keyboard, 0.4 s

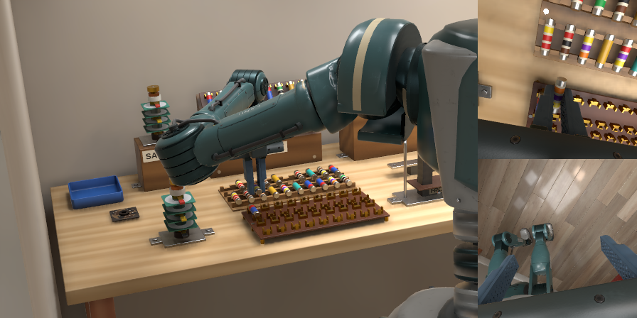R 755 359 1093, 0 100 0, 87 0 -49, 110. L -5 589 1473, 1 100 1, 96 -1 27, 11. Base. Camera 648, -2 34 94, 100 7 0

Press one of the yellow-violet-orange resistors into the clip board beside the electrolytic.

L> d16 f8 s30 x11
